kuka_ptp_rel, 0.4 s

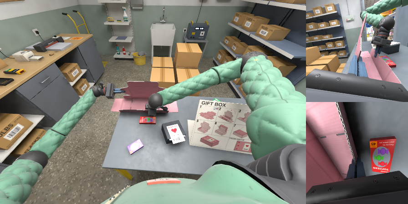R joints 87 44 -116 129 -138 65 22, 616 -107 49, 41 11 -91, -90 22 -38, 3. L joints 38 33 -43 88 136 -68 -104, 774 61 147, -21 -98 1, -91 19 -37, 2. Torso joints 716. Base. Head -13 47. Camera 141 -18 675, 66 -16 -74, -23 -97 0

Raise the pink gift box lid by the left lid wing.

R: PTP_REL {A1 0.16, A2 -0.03, A3 0.01, A4 -0.22, A5 0.82, A6 -0.34, A7 -0.62}
R: GRIP(0.5)
L: PTP_REL {A1 3.98, A2 -1.18, A3 -2.55, A4 -3.94, A5 0.89, A6 2.15, A7 14.36}
L: GRIP(0.0)
